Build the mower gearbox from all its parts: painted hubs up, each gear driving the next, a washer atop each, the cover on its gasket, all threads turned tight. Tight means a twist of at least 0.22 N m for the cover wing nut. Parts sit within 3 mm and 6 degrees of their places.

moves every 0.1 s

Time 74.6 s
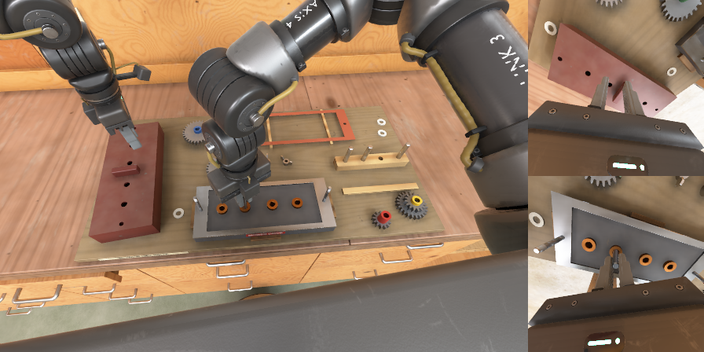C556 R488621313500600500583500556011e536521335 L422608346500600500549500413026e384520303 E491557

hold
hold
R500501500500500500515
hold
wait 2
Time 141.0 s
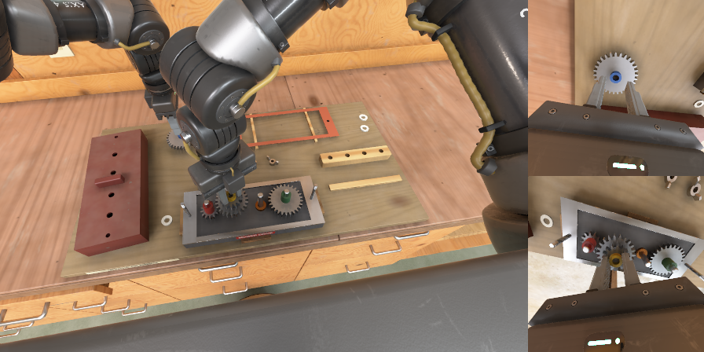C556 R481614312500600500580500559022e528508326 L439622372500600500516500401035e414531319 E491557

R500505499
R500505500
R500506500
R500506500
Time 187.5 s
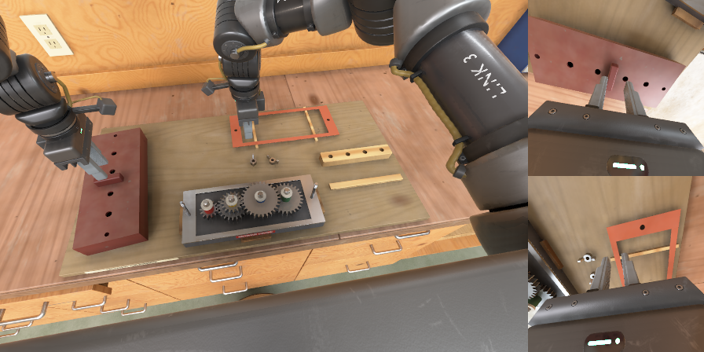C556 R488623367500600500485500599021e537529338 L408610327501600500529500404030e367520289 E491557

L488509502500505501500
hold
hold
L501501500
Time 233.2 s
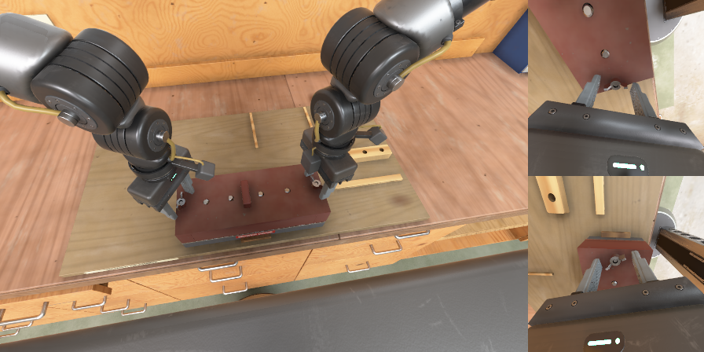C556 R528613319500600500549500413054e576509333 L455613308500600500470500405054e400521312 E491557

R500501500500440500500 L500501500500440500500
R500501500500440500500 L500501500500440500500
R500502500500440500500e501500500 L500501500500440500500
R500502500500440500500 L500501500500440500500
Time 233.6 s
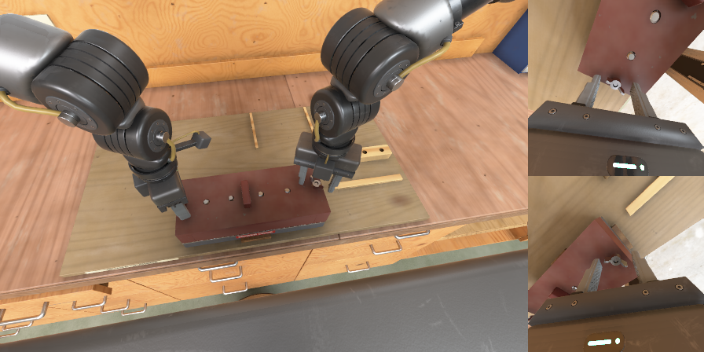C556 R528614319500600500598500478054e576510333 L455614308500600500551500414054e400520312 E491557

R500501500501440500500 L500501500500440500500e500495498
R500501499501439500500 L500501500500439500500
R500500499500440500500e502499499 L500501500500439500500
R500501500500440500500 L500501499500439500500
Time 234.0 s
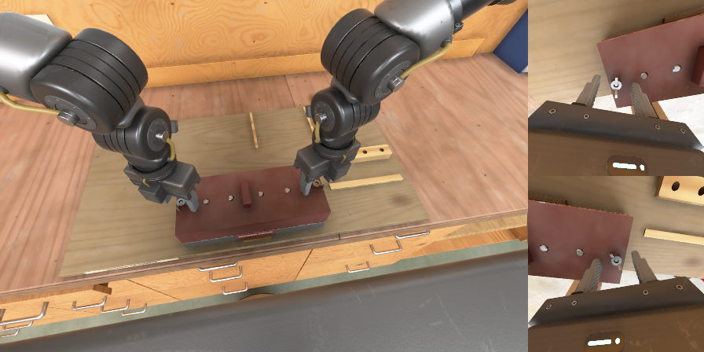C556 R528613319500600500581500558054e577511334 L455613308500600500598500480054e400520312 E491557

R500501501500440500500 L500501499500440500500e501494498
R500501500500440500500 L500501500500440500500
R500501500500439500500e501498499 L500501500500440500500
R501501499500439500500 L500501500500439500500
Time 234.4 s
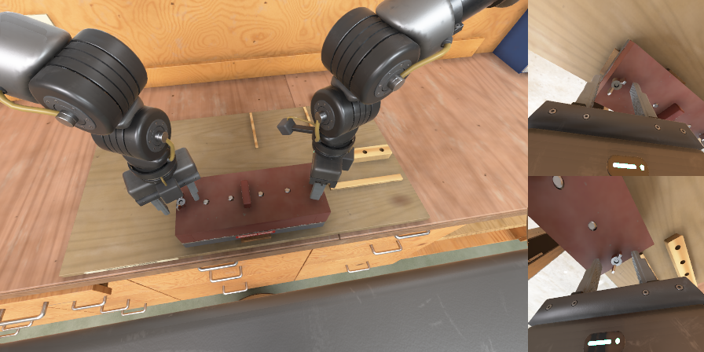C556 R528613319500600500511500599054e578512334 L455613308501600500580499560054e400519311 E491557

R500501500500440500500 L500501500500440500500
R500501500500440500500 L500501500500440500500
R500501500500441500500e500499499 L500501500500440500500e501495498
R500501500500440500500 L500501500499440500500
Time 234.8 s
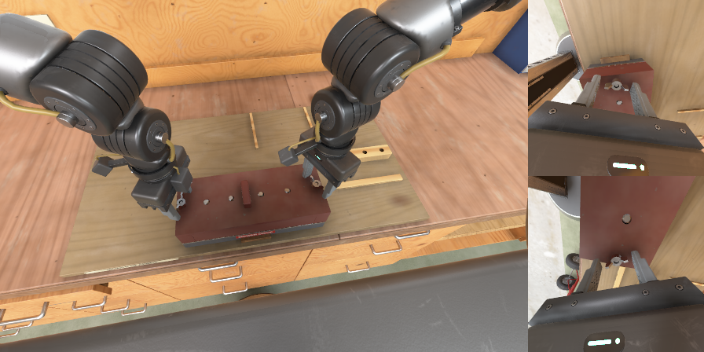C556 R528614319500600500434500575054e578513334 L455614308501600500510500600054e400519311 E491557

R500501500500440500500 L500501500499440500500
R500501499500440500500e500499500 L500501500500440500500e500496498
R500501500501440500500 L500501500500440500500
R500501500501444500500 L500501500500444500500
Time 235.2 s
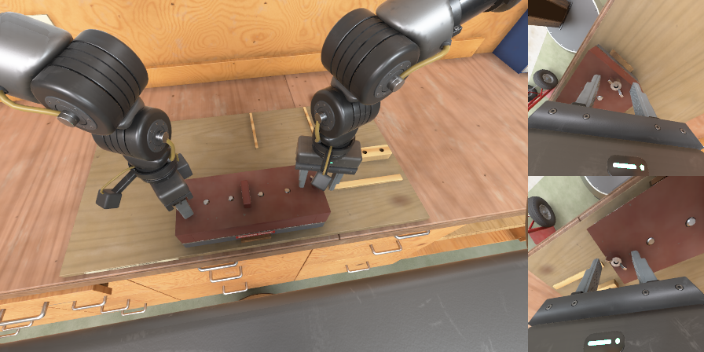C556 R528614319500600500400500502054e578514335 L455614308500600500433500574054e400519311 E491557

R500501500500463500500 L500501499500463500500
L500501500500484500500
hold
R500501500500500500460 L500501500500500500460
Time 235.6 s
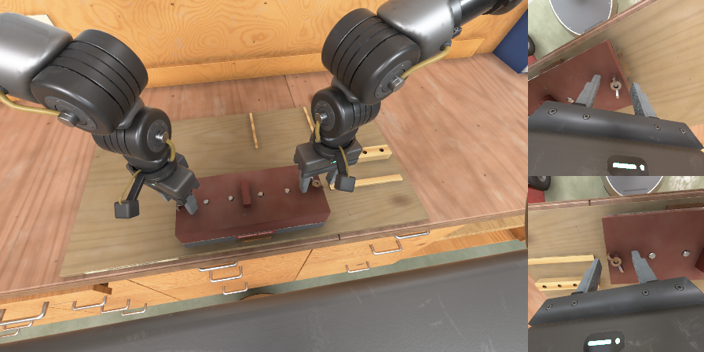C556 R528614319500600500405500469054e579515335 L455614308500600500412500548054e400519311 E491557

R500501500500500500460 L500501499500501500460
R500501500500500500460 L500501499500501500460
R500501499500500500460 L500501500500500500460
R500501499500500500470
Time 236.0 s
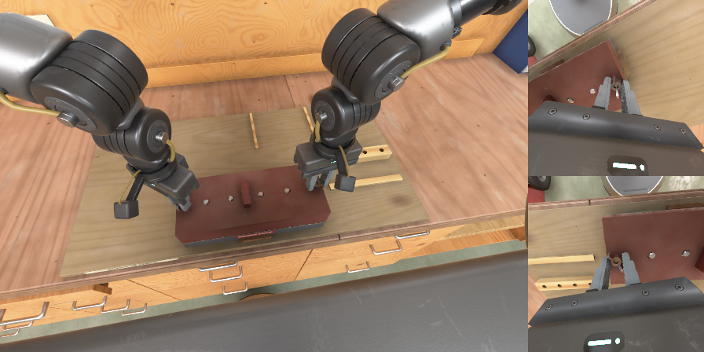C556 R528614319500600500405500469017e579515335 L455614308500600500412500548016e400519311 E491557

hold
R500501500500504500500 L500501500500504500500
R500501500500523500500e498494497 L500501500500523500500
R500502500500545500500 L500501500500545500500e500495498
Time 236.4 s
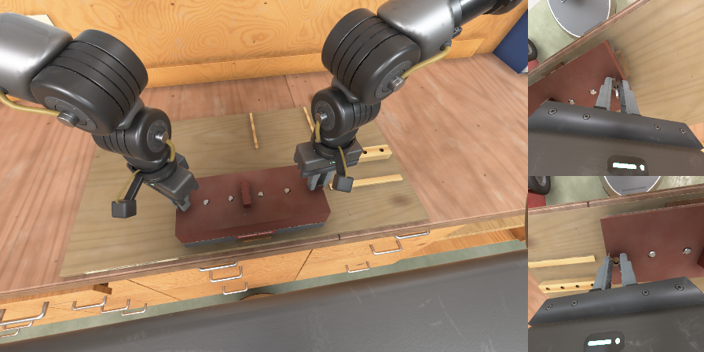C556 R528613319500600500402500480016e579514335 L455614308500600500418500557016e400519311 E491557

R500502500500558500500 L500501500500558500500
R500502500500560500500 L501501500500560500500
R500502500500560500500e498495498 L501501500500560500500
R500502500500560500500 L501501499500560500500
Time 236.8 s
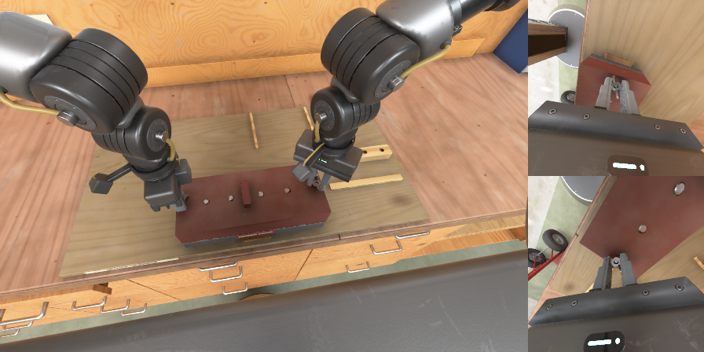C556 R528613319500600500418500558016e578513334 L455613308500600500486500599016e400519311 E491557

R501502500500560500500 L501501499500560500500e500497499
R501502500500560500500 L501501499500560500500
R501502499500560500500e499494498 L501502499500560500500
R501502499500560500500 L501502498500560500500
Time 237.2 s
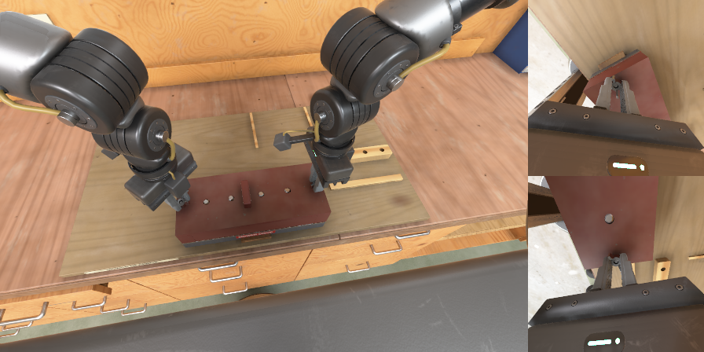C556 R528613319500600500488500599016e578512334 L455613308500600500564500577016e400519311 E491557

R501502499500560500500 L501502498500561500500e500497499
R501502499500560500500 L501502498500561500500
R501502499500560500500e499495498 L500502498500560500500
R501502498500561500500 L500502498500560500500
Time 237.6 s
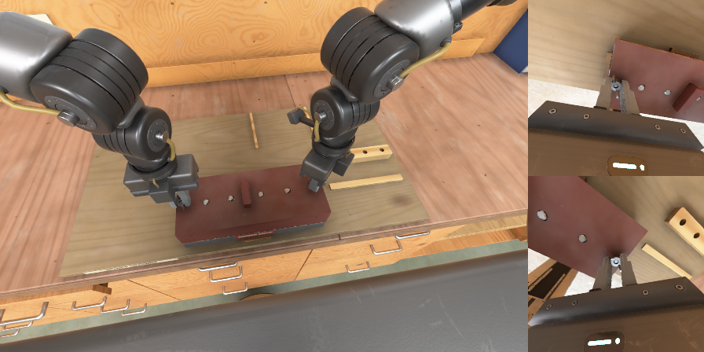C556 R528613319500600500566500575016e577511333 L455613309500600501600499504016e400519311 E491557

R501502498500560500500 L500502498500560500500
R501502498500560500500e499495498 L499502498499561500500e500498499
R501502498500560500500 L499502498500561501500
R500502498500560500500 L499502498500560501500
